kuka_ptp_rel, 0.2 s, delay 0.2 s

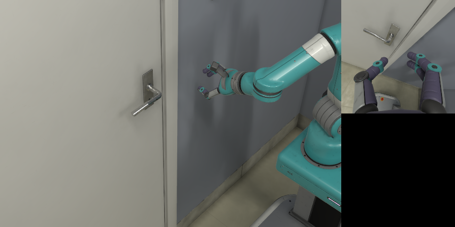R joints 23 -6 122 -90 69 145, 294 -297 1154, 0 -88 -48, -85 -25 45, 35, tips 0 -27 122, 10 23 123, -10 23 123. Torso joints 538. Camera 1208 439 2224, -50 -48 -72, -69 73 0

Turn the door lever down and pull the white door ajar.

PTP_REL {A1 5.09, A2 2.61, A3 -2.35, A4 5.77, A5 -10.07, A6 -8.01}
GRIP(35.4)
